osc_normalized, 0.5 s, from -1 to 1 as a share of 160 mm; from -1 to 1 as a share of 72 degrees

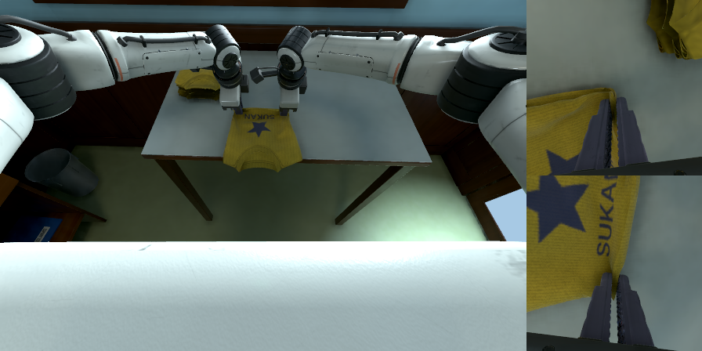R 651 -70 797, 37 -1 -93, 93 -2 37, 8. L 656 80 798, 37 -2 -93, 93 -3 37, 8. Base. Head 0 60. Camera 136 0 1254, 50 0 -87, 0 -100 0

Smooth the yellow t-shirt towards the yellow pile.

[0.071, -0.005, 0.023, 0.000, -0.006, -0.005, 0.28, 0.068, -0.001, 0.019, 0.004, -0.005, 0.007, 0.29, 0.000, 0.000, 0.000, 0.000, 0.000]
